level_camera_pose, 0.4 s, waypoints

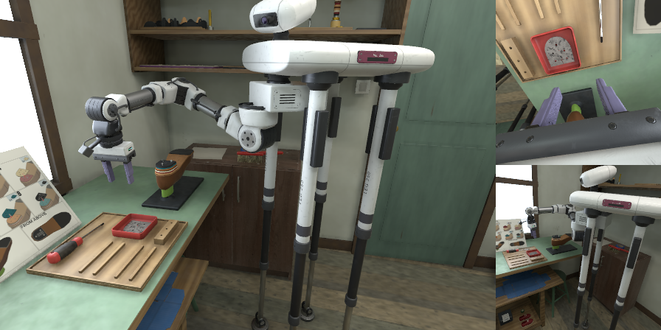R -393 347 800, 3 99 14, -98 0 18, 56. Base. Camera 521, 1 35 94, 100 -2 0
R402587450503599514402500518056 B500500500

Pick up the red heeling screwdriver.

R380594415508590542402500519056
